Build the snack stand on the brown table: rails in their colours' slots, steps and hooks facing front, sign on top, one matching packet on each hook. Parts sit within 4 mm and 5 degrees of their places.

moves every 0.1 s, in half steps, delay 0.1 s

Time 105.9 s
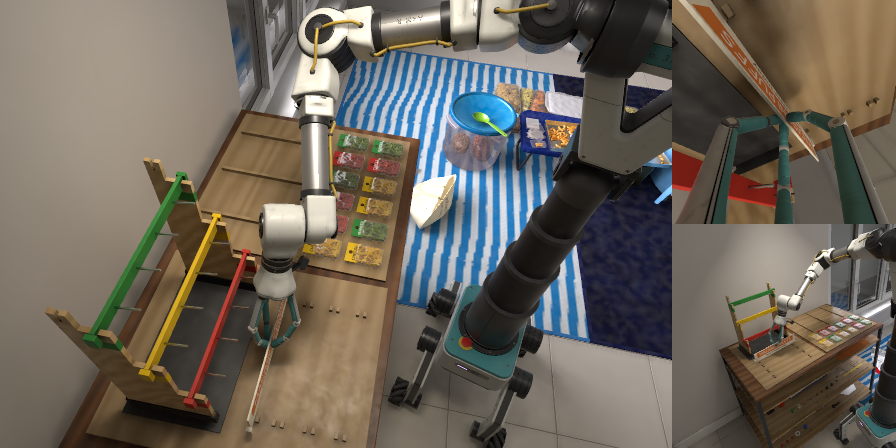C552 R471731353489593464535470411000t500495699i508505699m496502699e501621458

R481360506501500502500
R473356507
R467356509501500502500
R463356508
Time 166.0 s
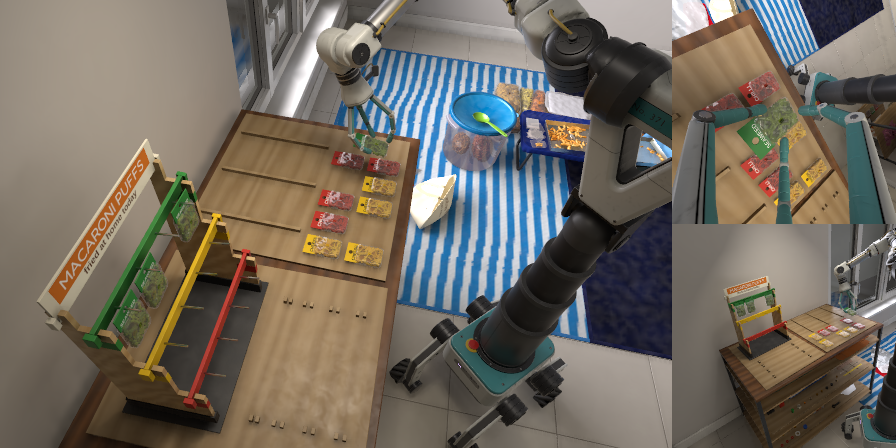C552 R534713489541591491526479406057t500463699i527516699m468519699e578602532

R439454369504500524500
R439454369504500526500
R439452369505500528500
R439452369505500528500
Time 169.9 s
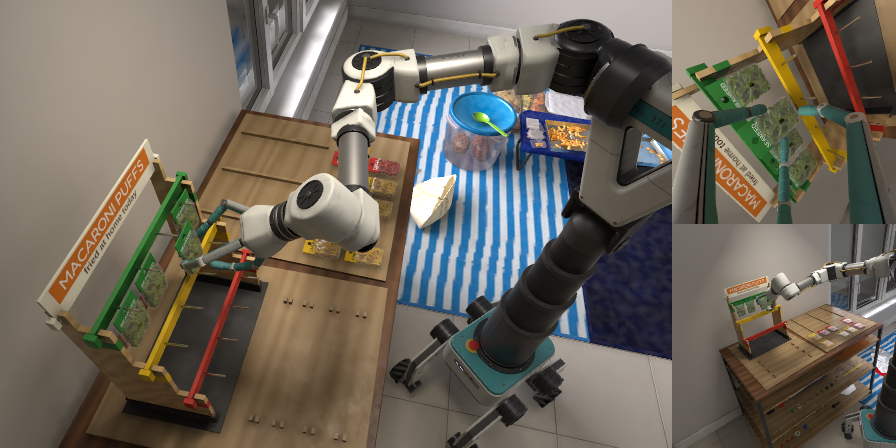C552 R445673367425564514516538409057t500464699i527516699m468519699e521635445

hold
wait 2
R494498502498502501500
R485498505496502501500
R473500507
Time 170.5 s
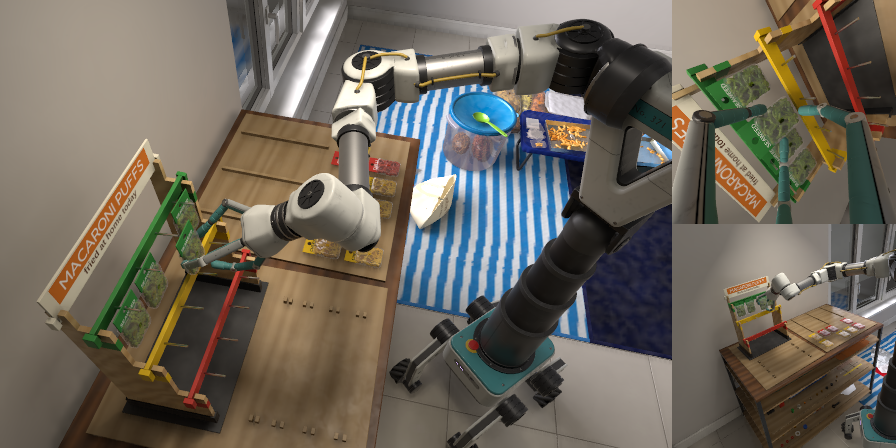C552 R445673367425564514516538409057t500464699i527516699m468519699e521635446

R466502507
R463502508
R464504505
R472504505
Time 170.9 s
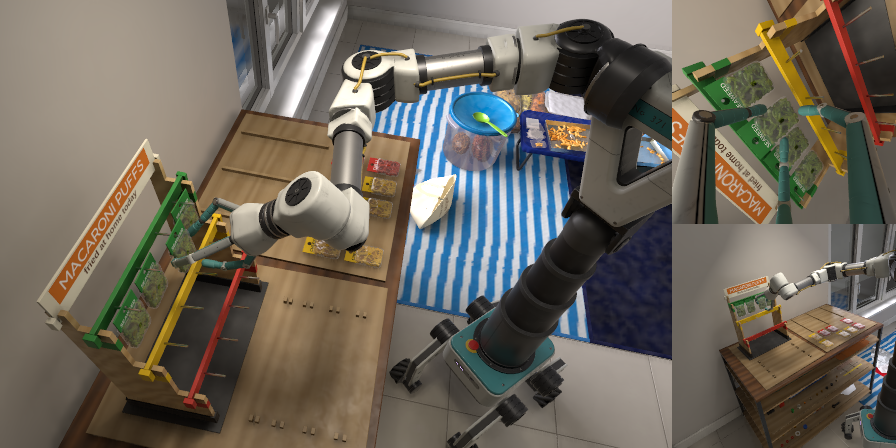C552 R440674369425564513515537408057t500464699i527516699m468519699e521635446

R484506503
R494504502
hold
hold
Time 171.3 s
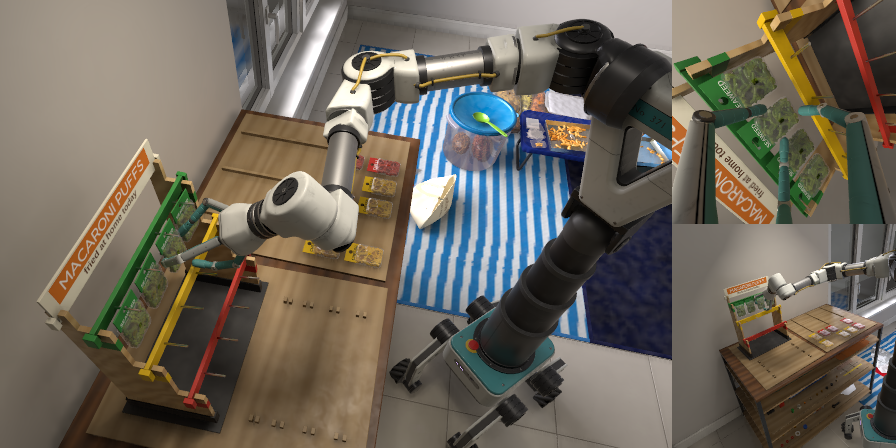C552 R436675369425564513515537408057t500464699i527516699m468519699e521635445

R504498499
hold
R504498499
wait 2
R503498497
Rt500502500
Rt500501500m501499500
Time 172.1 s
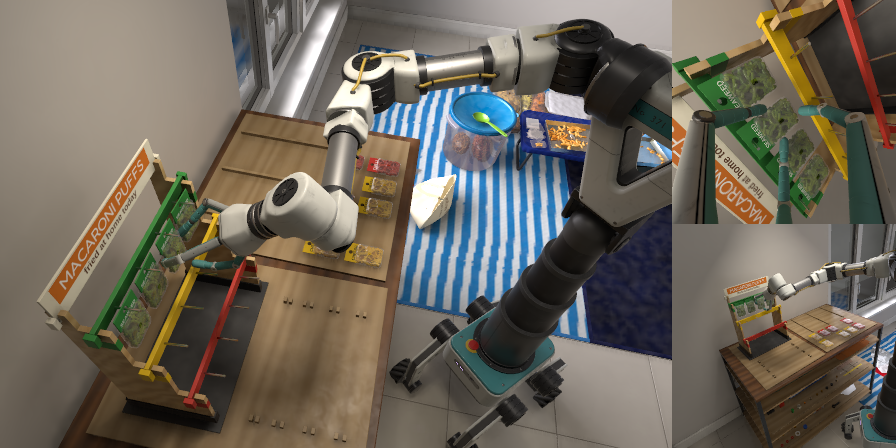C552 R436675369425564513515537408057t500463699i527516699m468519699e521635445

Rt500499500m500501500
Rt500499500i501501500m499501500
Rt500498500i502501500m498501500
Rt500497500i503502500m497501500
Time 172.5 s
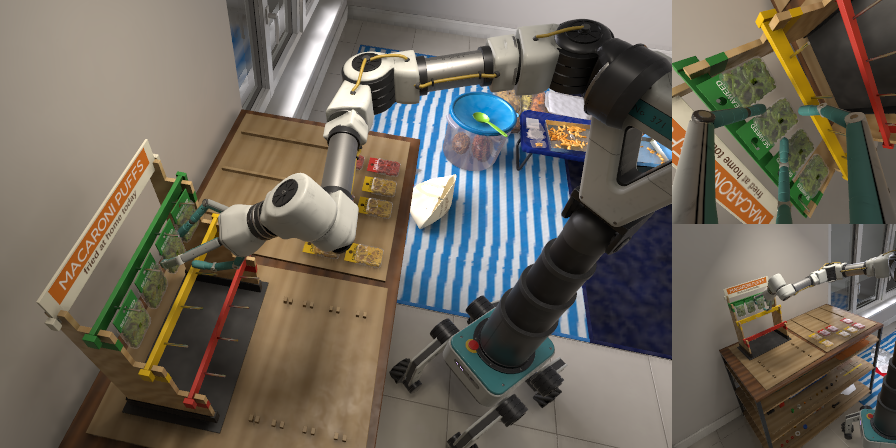C552 R436675369425564513515537408059t500462699i527516699m467519699e521635445

Ri503502500
Ri506503500m499501500
hold
hold
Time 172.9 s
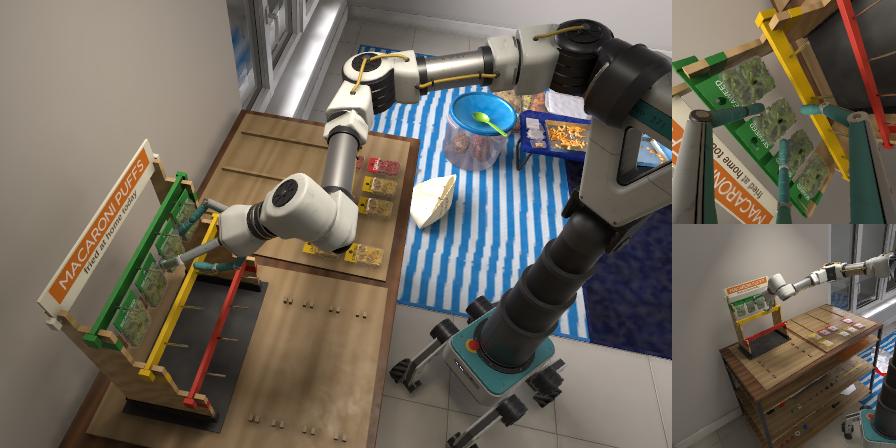C552 R436675369425564513515537408065t500459699i531519699m465520699e521635445

Ri502501501
Rt500500501
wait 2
R513488496
R527476493
R555460488
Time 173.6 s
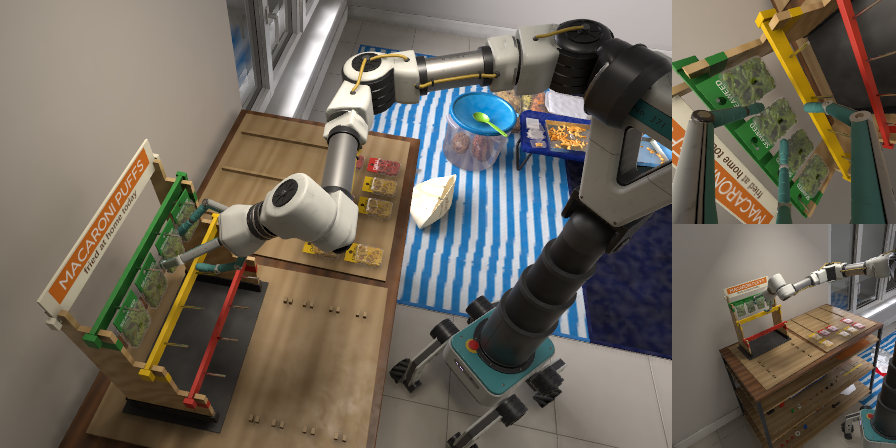C552 R436675369425564513515537408069t500459700i536521700m465521699e521635445

R581452484499500498500
R608466482501500496500e499492503
R625488485501500489500t500497500i502501500m497501500
R629514496500500479500
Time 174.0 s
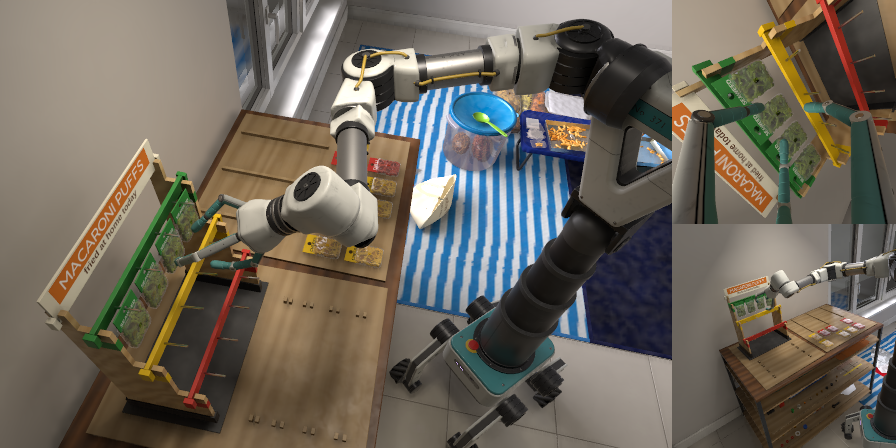C552 R446670367425565513516536408069t500459700i536521700m465521699e521634446

R619530510496502468500i502501500
R591536529493502458500m499501500
R564536542491502452500
R544538551492500450500
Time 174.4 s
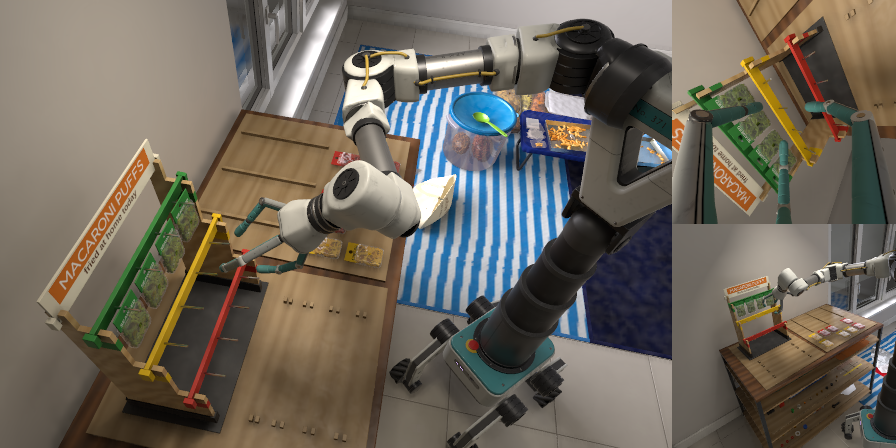C552 R465674367434575512520533408074t500457700i537522700m462521699e522636448

R532536555490500449500
R529538558490500449500
R526538561490502449500
R527540563490502449500
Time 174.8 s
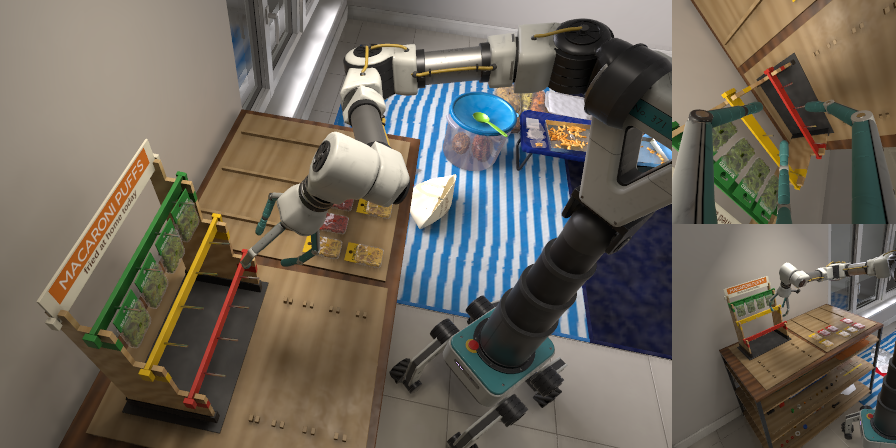C552 R472681375457590508528521406074t500457700i537522700m462522699e523637457

R529544564490502449500
R530546566490500449500e513500561
R531550570490500449500
R532552574488500449500
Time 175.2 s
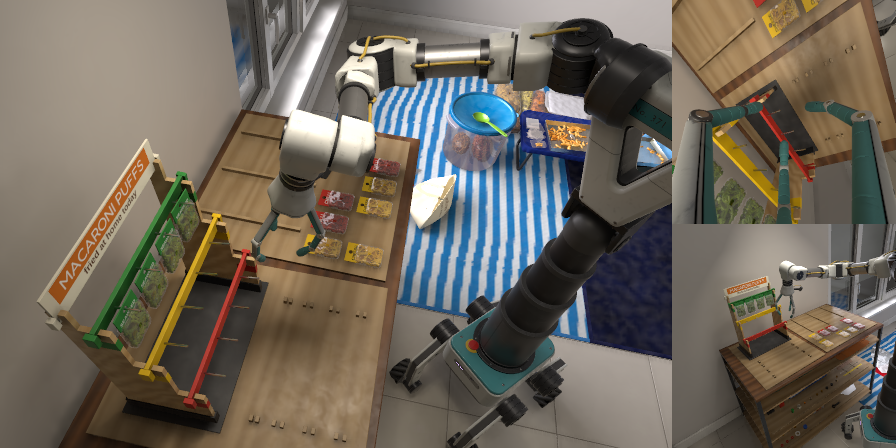C552 R478689385483599503531508405074t500457700i537522700m462522699e524637466

R535556577488502449500
R537560583490502449500
R540564586490502449500
R544570591490500449500
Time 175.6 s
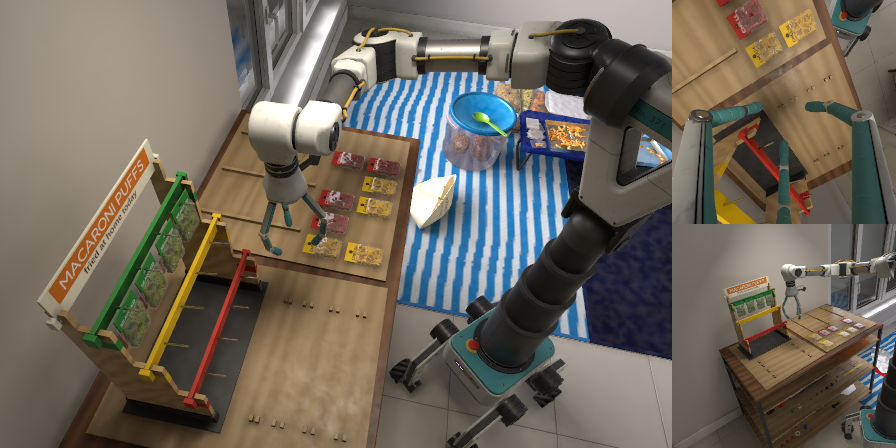C552 R485698397511599497531494405074t500457700i537522700m462522699e527638475

R548576596488500451500
R550580604489500453500
R553584605490502455500
R548592596492502463500
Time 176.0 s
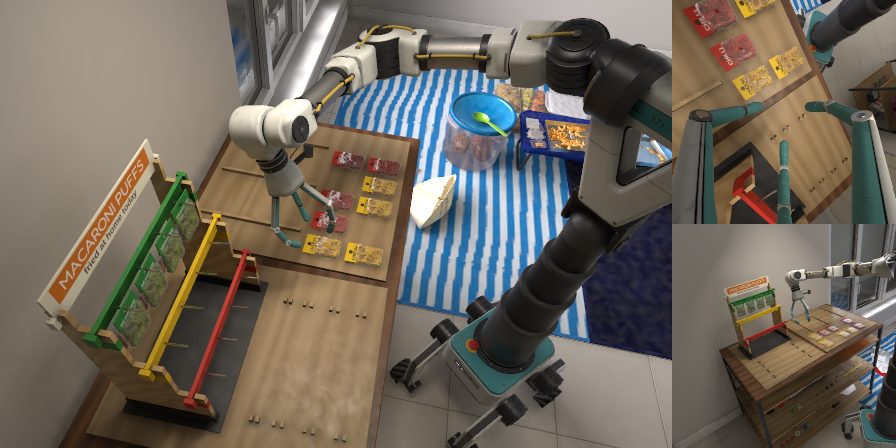C552 R493710411537592491527480406074t500457700i537522700m462522699e531641483

R542600579495500470500
R532606555498500480500
R522606535498500488500e506536486
R514592517500500494500
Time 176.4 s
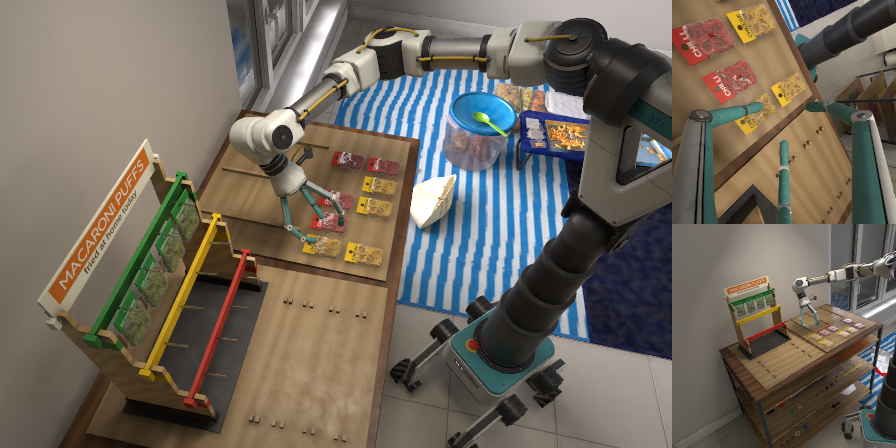C552 R501724425554583488522472407074t500457700i537522700m462522699e535646488

R507572508
R505544503
hold
hold
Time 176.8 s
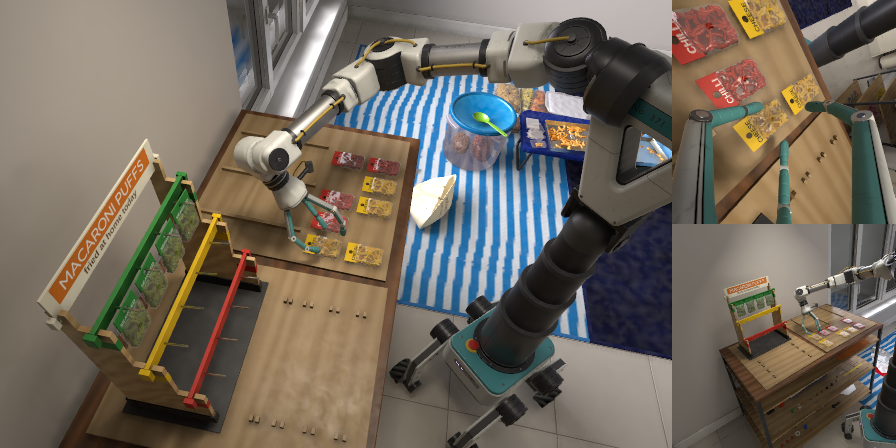C552 R502737427556582487521471407074t500457700i537522700m462522699e535650485

hold
hold
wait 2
R504510501
R504524501t500503500i498498500m502499500
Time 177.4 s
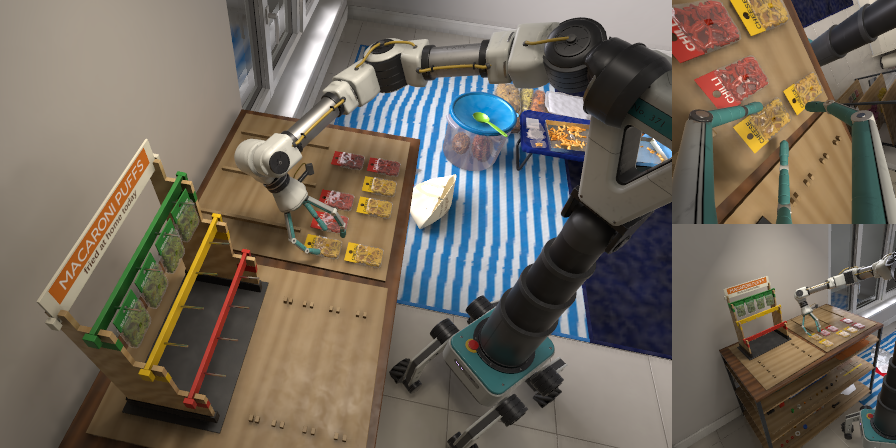C552 R502738427556582488521471407074t500457700i537522700m462522699e535651485

R504538501t500505500i496497500m504497500
R504540501t500505500
R504530499t500505500i495498500m504498500
Rt500505500i495498500m504498500
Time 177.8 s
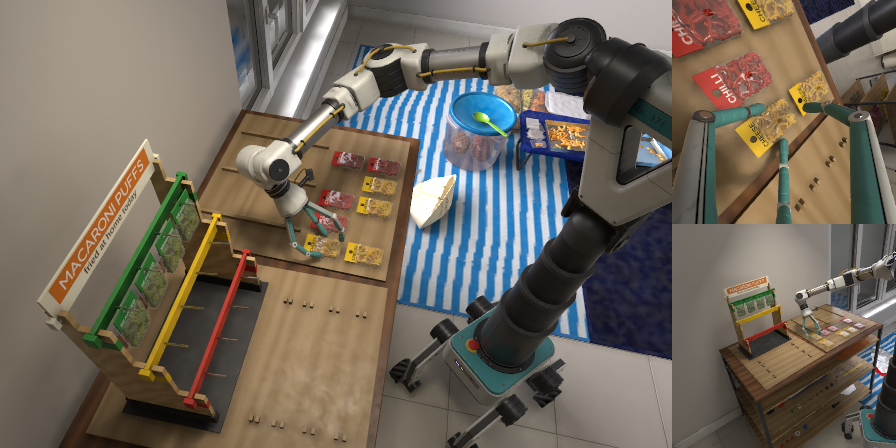C552 R502744427556582488521471407065t500461700i534519700m466519699e535653483

Rt500501499i499500499m501500500
Rt500503499i498498499m503497500
hold
Ri498499500m502496500
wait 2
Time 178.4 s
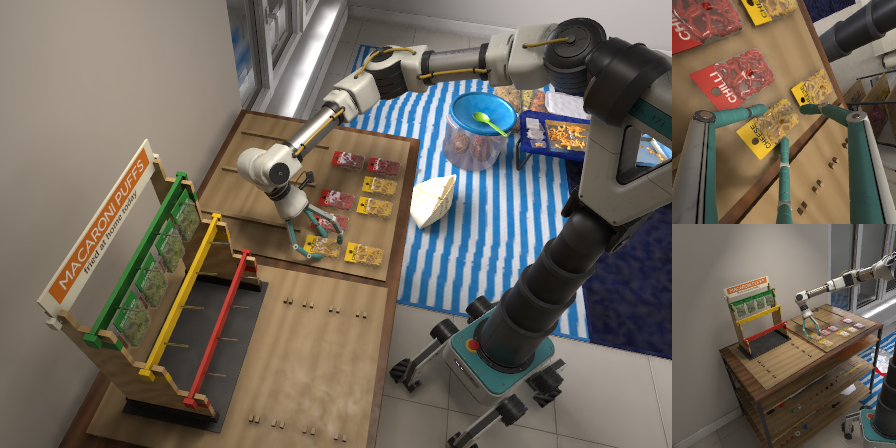C552 R502745427556582488521471407059t500463699i529517699m468519699e536654483

R503482501
R502460499
R501422497
R502390493499500504500
R496374474502500512500
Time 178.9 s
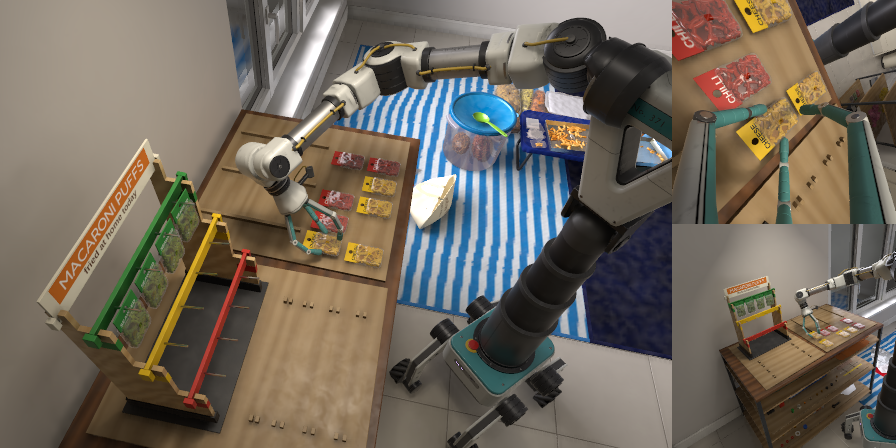C552 R502739427556582488521471407059t500463699i529517699m467519700e536652484

R490374455505500522500e492450521
R482392432507498534500e487458506
R478414419509498541500
R477434415509498548500
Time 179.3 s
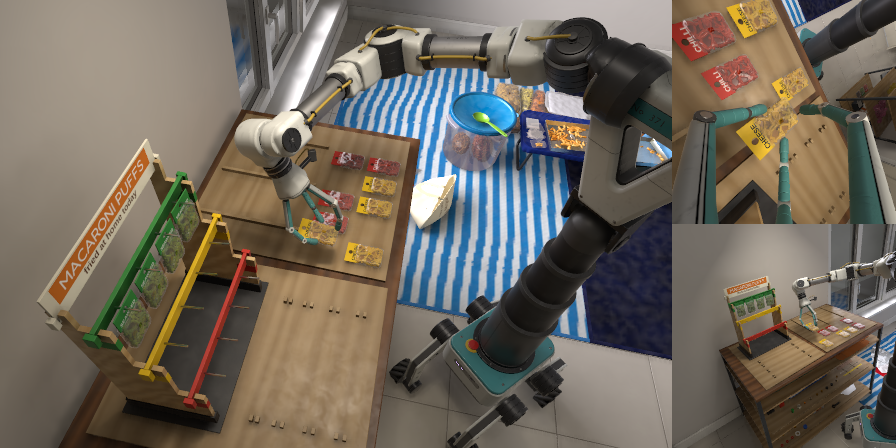C552 R499721420545589490525477406059t500464699i529517699m467519700e535644489

R480446418510500549500
R482452424510500551500
R485456427510500551500
R488460430510500551500
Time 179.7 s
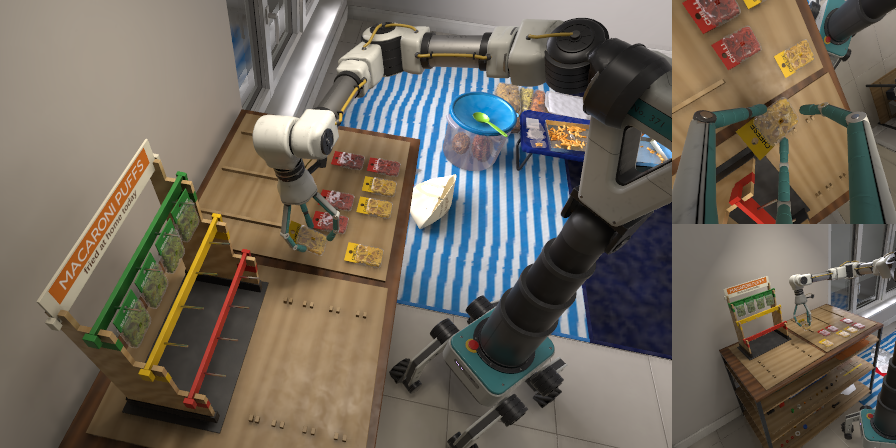C552 R494714408520598496530490405059t500464699i529517699m467519700e533642487

R489462434510500551500
R489464439510500551500
R490466442508498552500
R492470444510498551500
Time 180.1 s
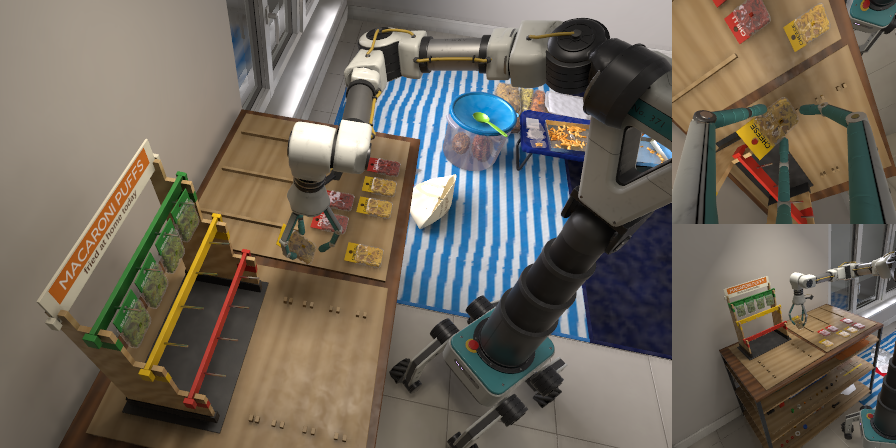C552 R490708398493600501531504405059t500464699i529517699m467519700e531642482

R493472446510498551500
R494474447510500551500
R494474449510500551500
R495476453511500553500
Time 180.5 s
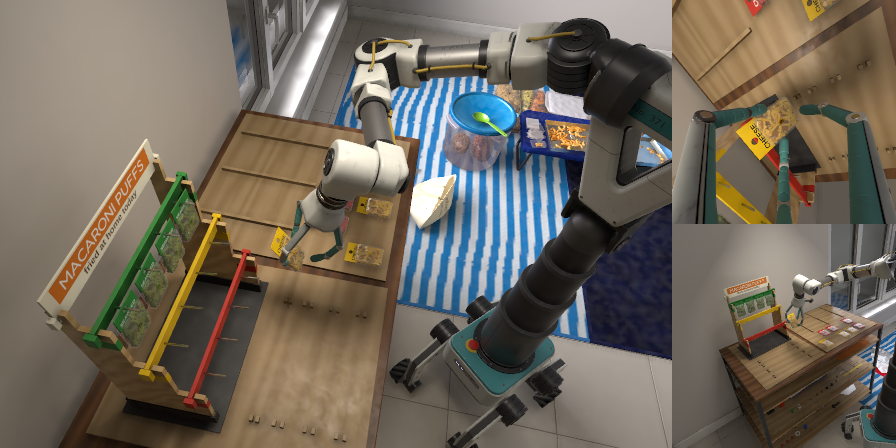C552 R486704390466594507529517406059t500464699i529517699m467519700e529645476

R493478454511498553500
R490480455511498553500
R478484459510500551500
R455490472508500546500
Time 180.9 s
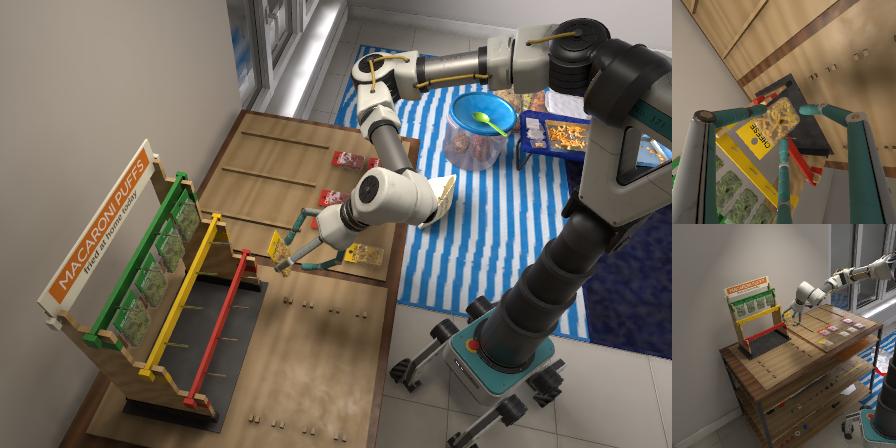C552 R483700384441580511523530407059t500464699i529517699m467519700e528649467

R432498484508502537500
R415502498504502526500e498494492
R412506507503502516500
R423506510
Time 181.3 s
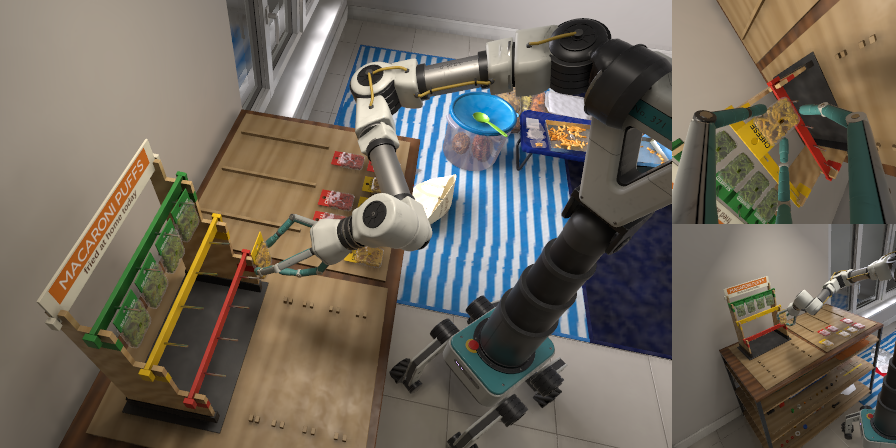C552 R471699381427567515515537408059t500464699i529517699m467519700e527651461

R439506511500500506500
R461504508
hold
hold
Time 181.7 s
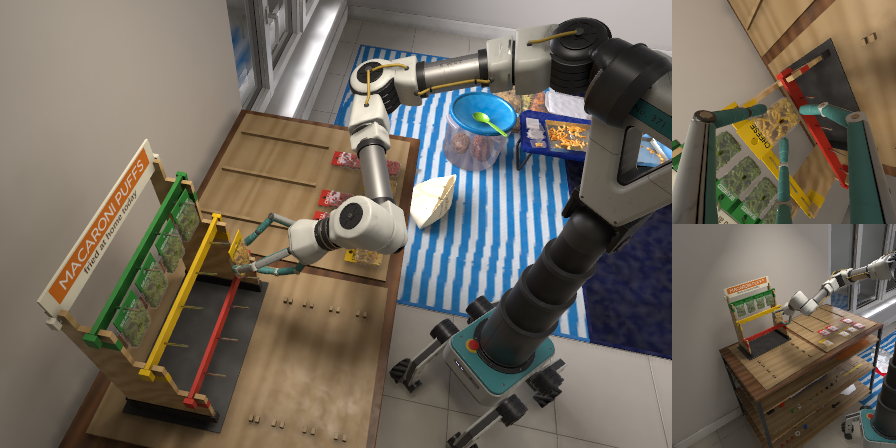C552 R461700383425564515514538408059t500464699i529517699m467519700e527650462

hold
R504496499
hold
Rt500501500m503498499
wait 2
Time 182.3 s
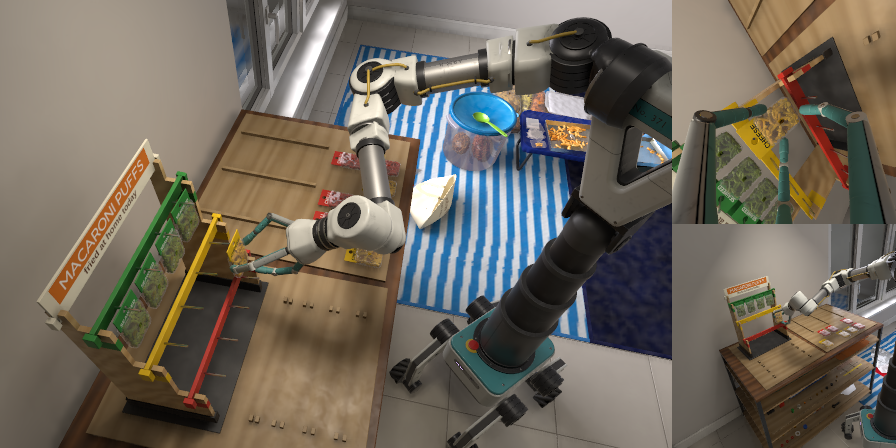C552 R461700383425564515514538408059t500463699i529517699m467519700e527650462

R496500499501502502500
R485502500503504501500
R476506504
R468506504
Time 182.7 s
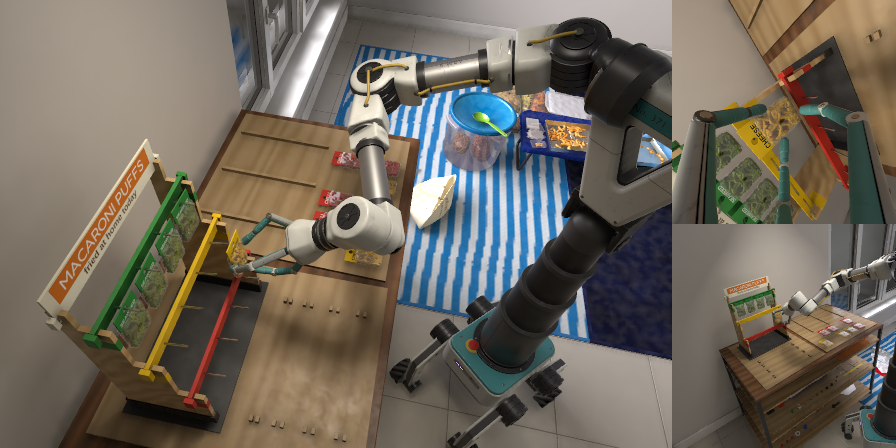C552 R460701383425564516513538408059t500463699i529517699m468519699e527650461

R465508507
R466506507t500502500m501497500
R477508505
R488508502501500502500
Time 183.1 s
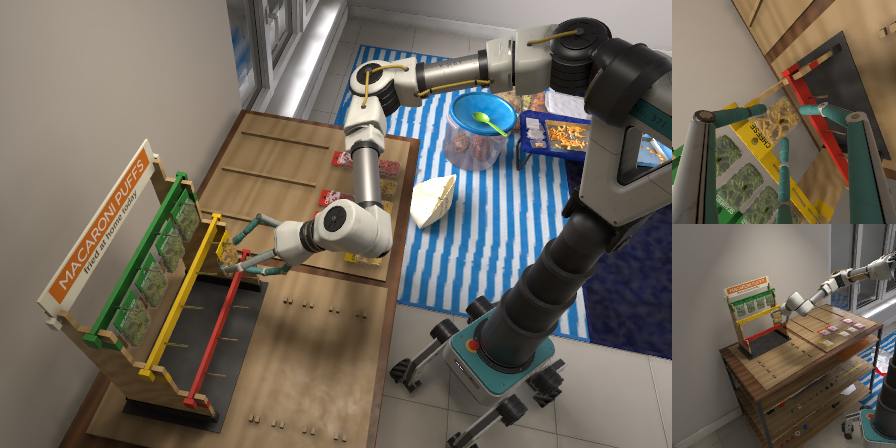C552 R454702384425564517512539409059t500463699i529517699m468519699e527650460

hold
R502502499
hold
hold
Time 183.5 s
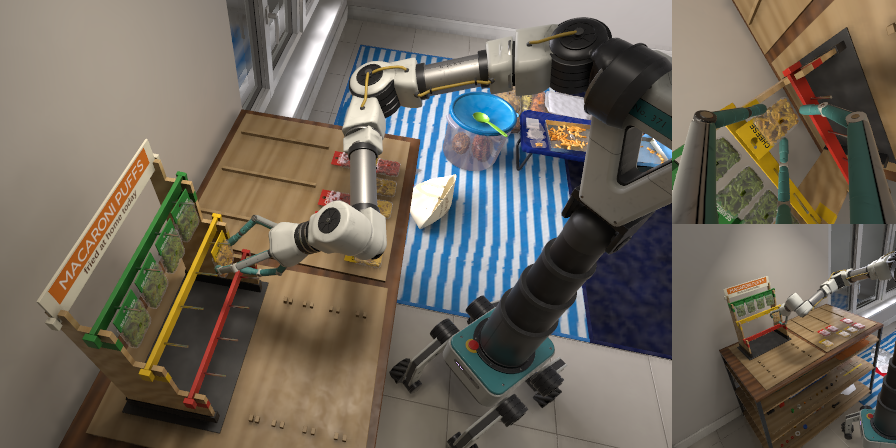C552 R452703384425563517512539409059t500463700i529517699m467519699e527650460

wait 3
Rt500501500m501499500
Rt500501500m501500500
Rt500499500i501501500m499500500
Rt500498500i502501500m498501500
Rt500498500
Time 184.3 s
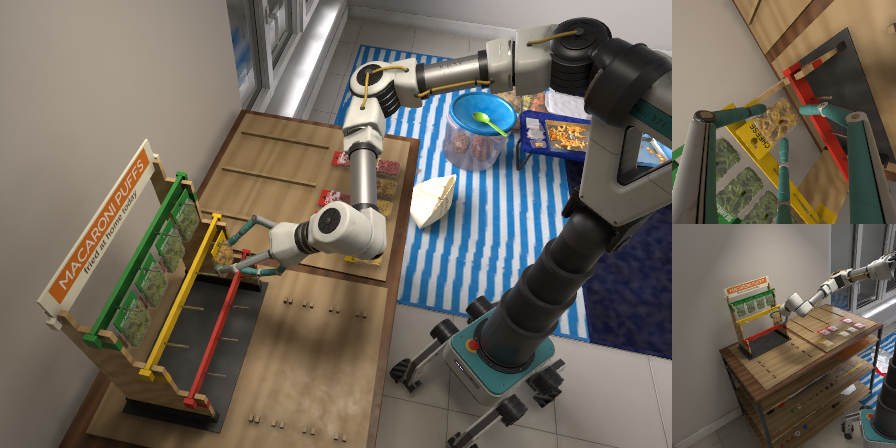C552 R452703384424563517512539409060t500463700i529517699m467519700e527650460

Ri502501500
Ri503502500
Rm501500500
hold
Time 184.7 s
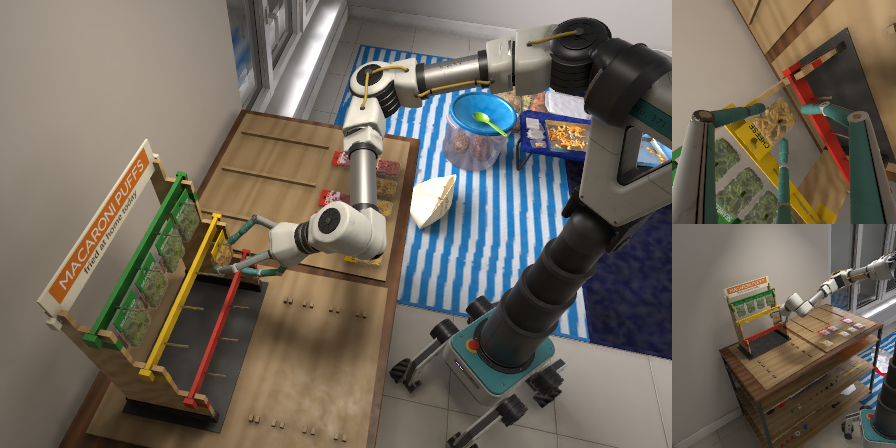C552 R452704385424563517512539409064t500461700i532518699m465520700e527650460

hold
R516488497i501500501
R529476493
R559460487
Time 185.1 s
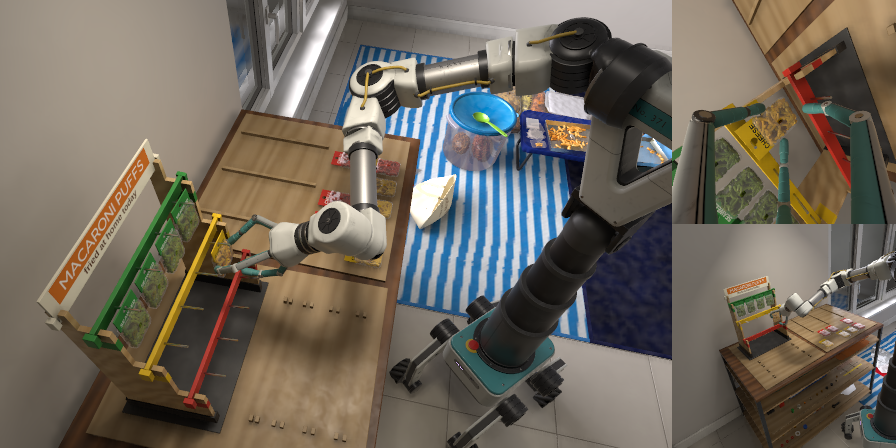C552 R452703384424563517512539409065t500461700i534520699m466520700e527650460

R584452481499498498500
R613466480498498492500e499498504
R631486483496496487500t500497500i502501500m498501500
R632506493494496475500t500495500i504502500m496502500
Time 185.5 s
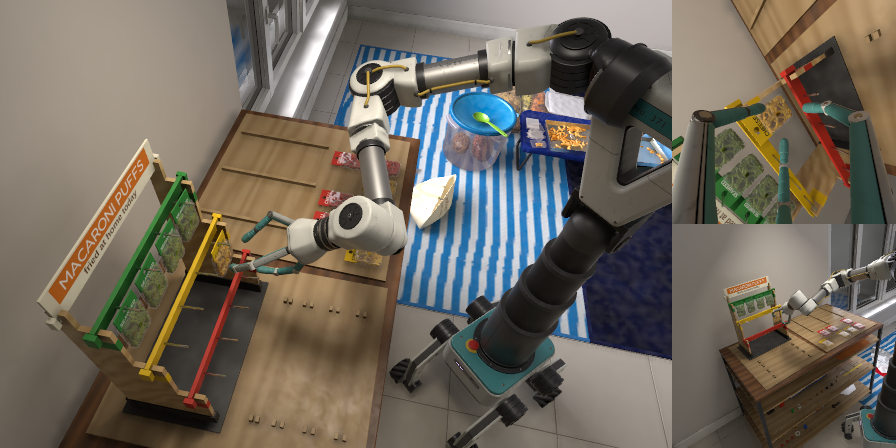C552 R463698382425564516513538409066t500461700i534520700m466520700e527650460

R622514507493496465500
R593514520492498454500
R569514530490500449500i501501500
R550514537489500447500
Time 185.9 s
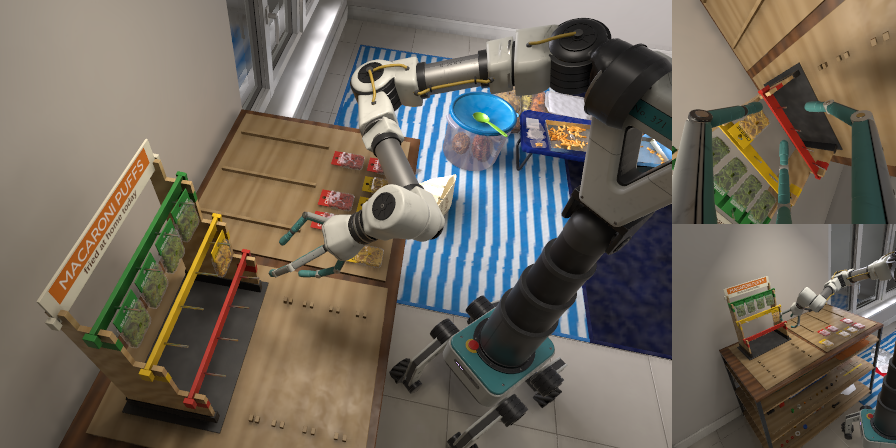C552 R483700382436576512521532408074t500456700i538521700m463522700e528651464

R542514539489500447500
R538514540489500447500
R539514542489502447500
R539516544489502447500
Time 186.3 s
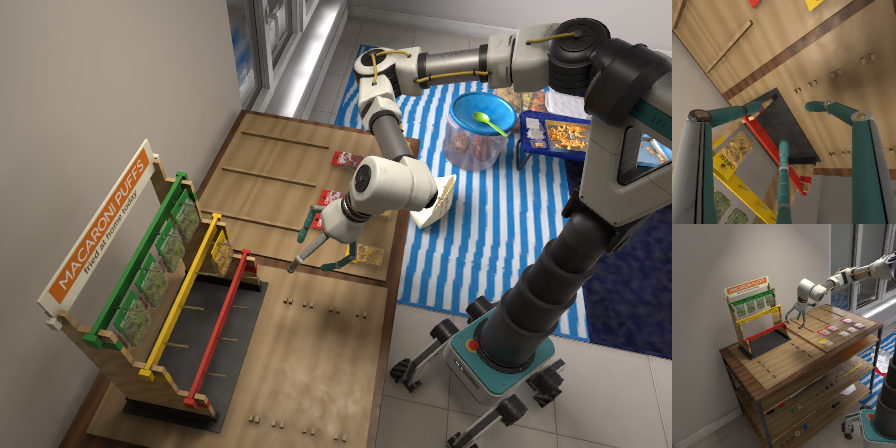C552 R491704388460591507528520406075t500456700i538522700m462522700e529648472

R542516545489502447500
R544518547489500447500
R547520548489500447500
R548524552489502447500
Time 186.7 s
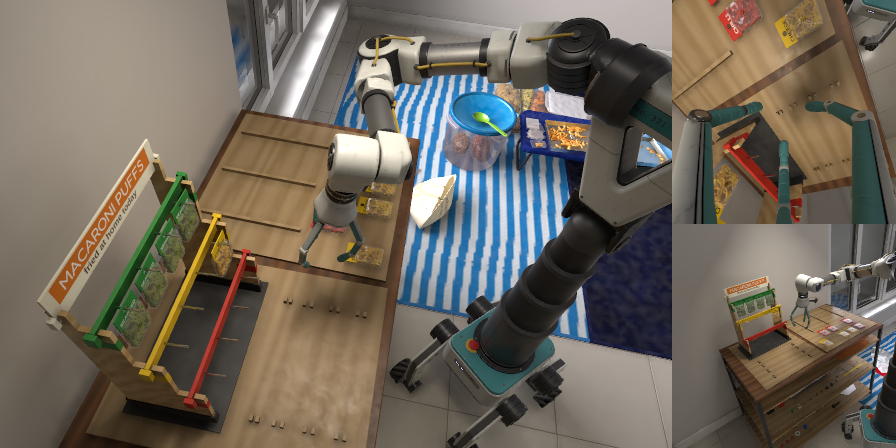C552 R499708394487599502531506405075t500456700i538522700m462522700e531645481

R551526555489502447500
R557530559489502447500e524482553
R560532563487500447500
R566536569487500447500
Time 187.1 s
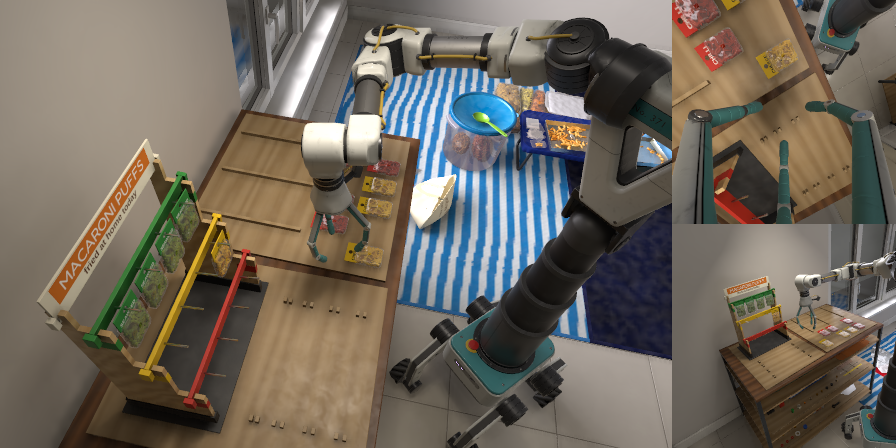C552 R509712403516599496530492405075t500456700i538522700m462522700e535643489

R574542573487500447500
R576554574490502451500
R573570571492502456500
R558588555494502468500
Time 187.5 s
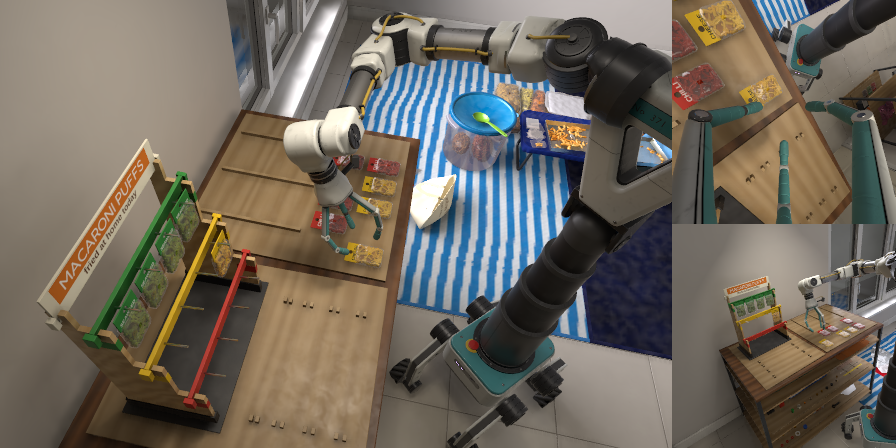C552 R521718413543590490526477406075t500456700i538522700m462522700e539641497

R539600536496500480500
R523592518
R513576506
R507546502
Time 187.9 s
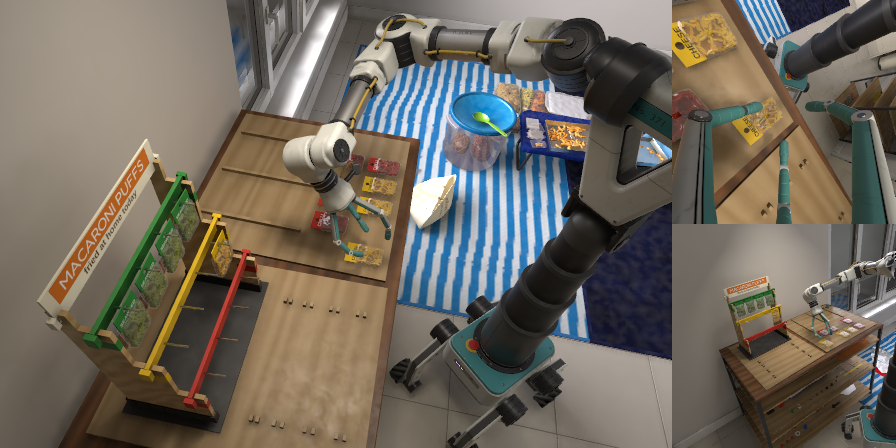C552 R529732420555582487521471407075t500456700i538522700m462522700e542645500

R504524501500500500500
hold
hold
hold
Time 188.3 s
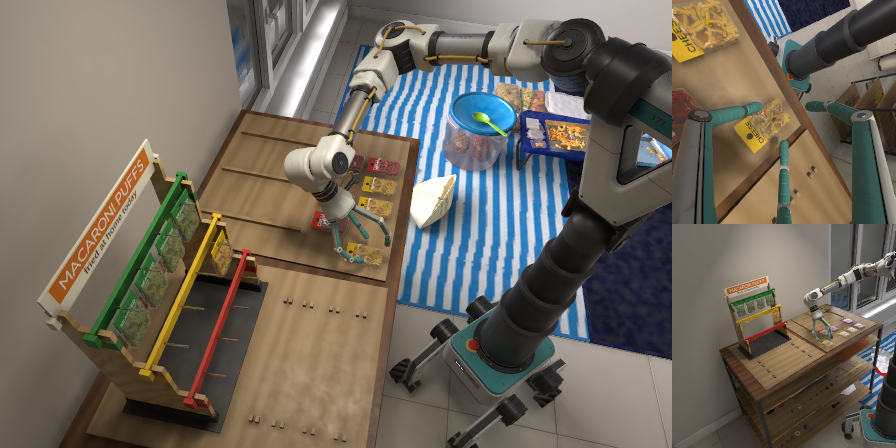C552 R530738421556582487521471407075t500456700i538522700m462522700e542648499

hold
R502496499
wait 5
R502498499
hold
hold
R502512499
R504524499t500503500i497499500m502499500
R504536501t500505500i495497500m504497500
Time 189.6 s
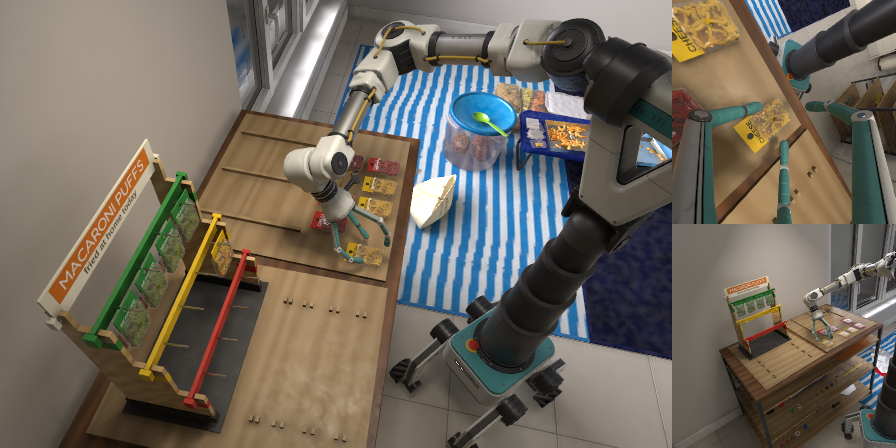C552 R529739421556582487521471407075t500456700i538522700m462522700e542648498

R504538501t500505500
R503528501t500505500i496497500m504497500
Rt500505500i496498500m505498500
Rt500503499i496498499m504498499
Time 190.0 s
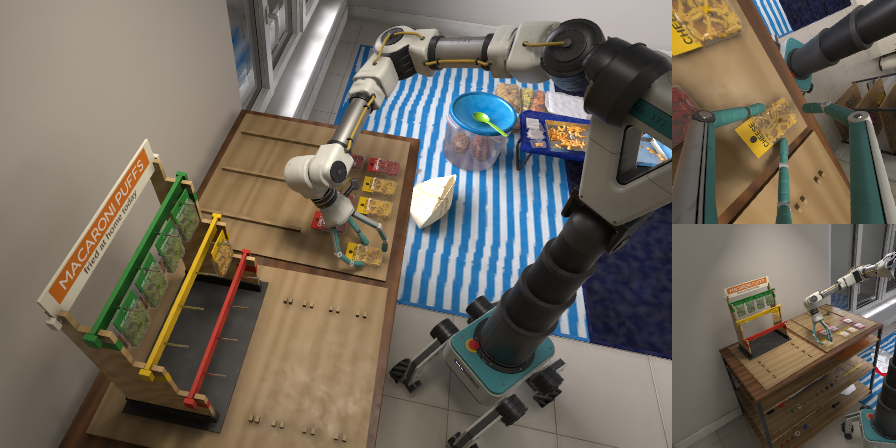C552 R530744421556582487521471407064t500462700i533519700m466519700e543650497

R504502499m503497499
hold
hold
hold
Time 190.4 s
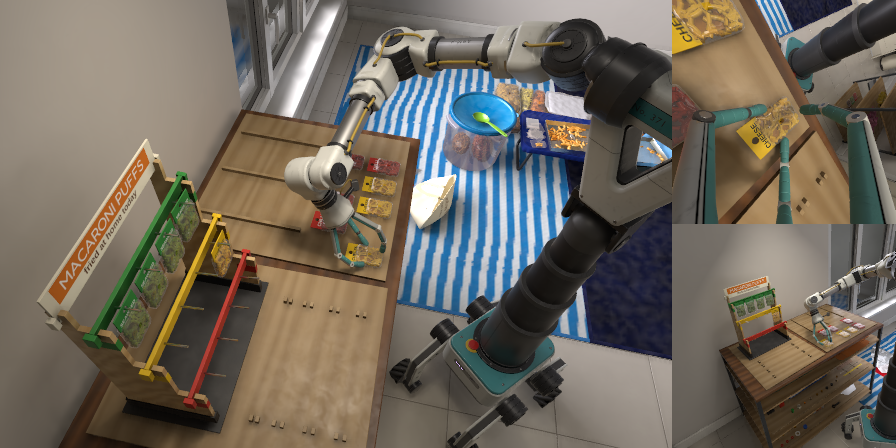C552 R530745421556582487521471407059t500463699i529517699m468519699e543651497

R504482499
R504460499
R501422496
R496392489501500504500t500503500i499499500m502496500e493454517
R483378466502500508500e484458501
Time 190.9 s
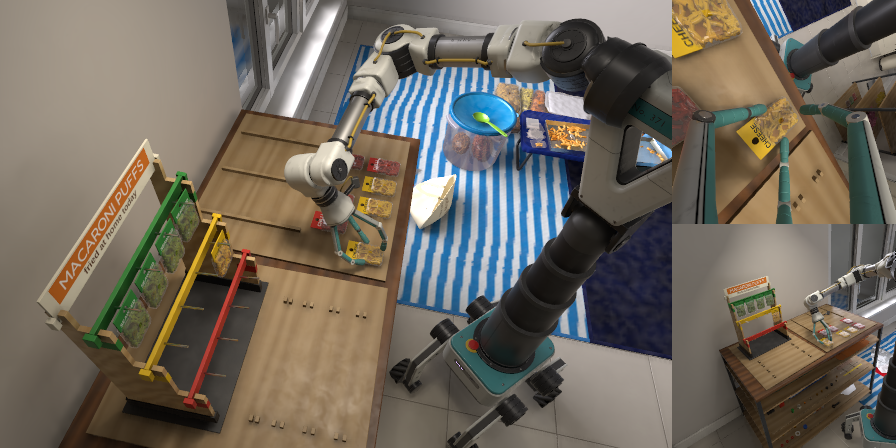C552 R530741421556582487521471407059t500463699i529517699m468519699e543649498

R470384438504500513500
R453408408505498522500
R442432386507498527500
R434450374507500534500
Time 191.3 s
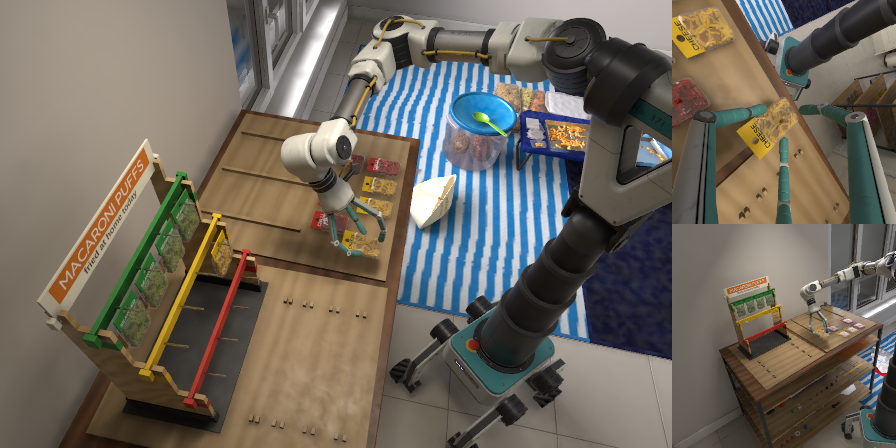C552 R525724414551585489523474406058t500464699i528516699m468518699e539644496

R433458370507500535500
R434460368507500540500
R435460370508500544500
R437460369509500548500
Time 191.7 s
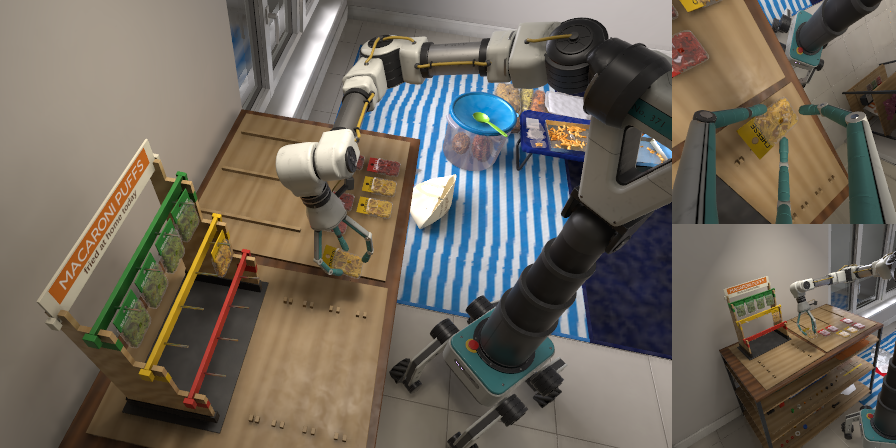C552 R513717394535594493527482405058t500464699i528516699m468518699e532647480

R437460371510500551500e466496381
R440462372510498551500
R442464378511498553500
R445466383511498553500
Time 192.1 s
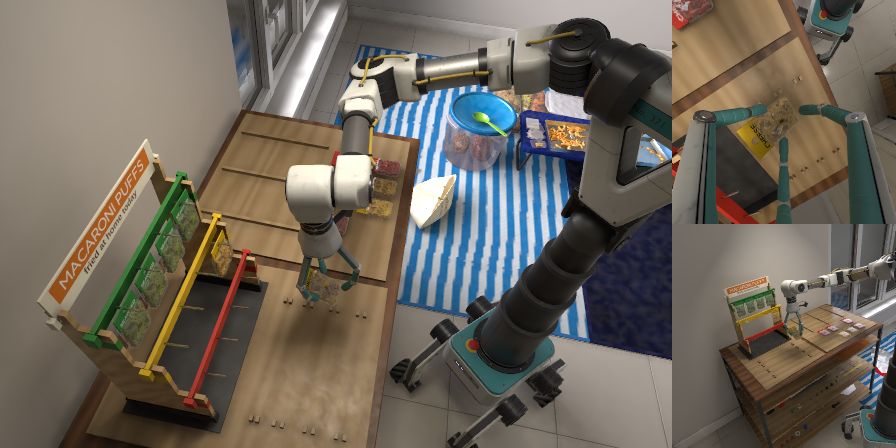C552 R501712374510600498531495405058t500464699i528516699m468518699e526648461

R449468388509500554500
R453470393509500554500
R454472397509500554500
R455474401511498553500
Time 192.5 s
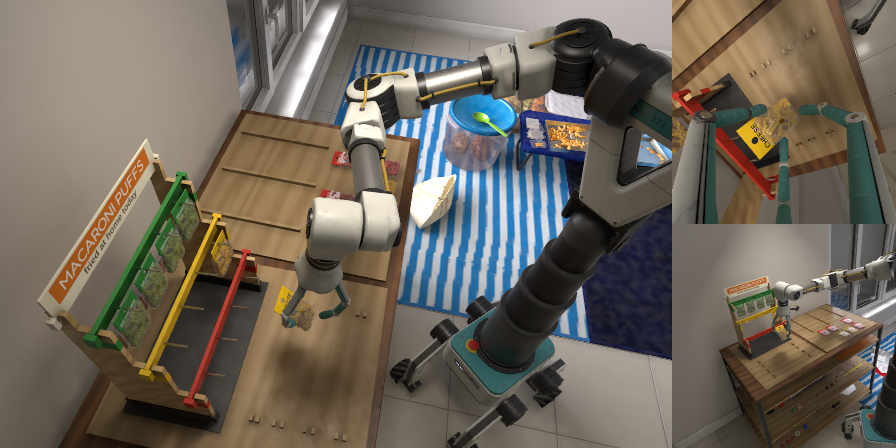C552 R490708357482598504531509405058t500464699i528516699m468518699e524647443

R456476403511498553500
R457478407511498553500
R458480410509498554500
R453480414509498554500e524492404
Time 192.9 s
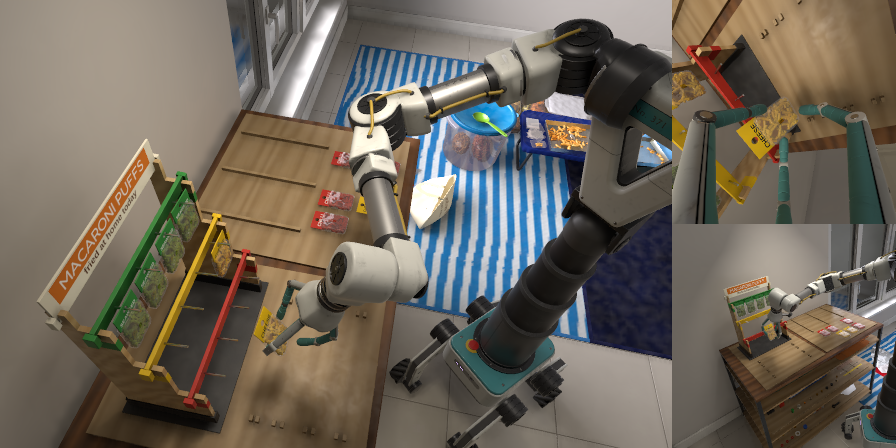C552 R481704342456589509527523406058t500464699i528516699m468518699e526645426

R445482421508498552500e526490410
R430488441508498546500e524492425
R417494464507498535500e518494446
R408500488505498523500e513498468
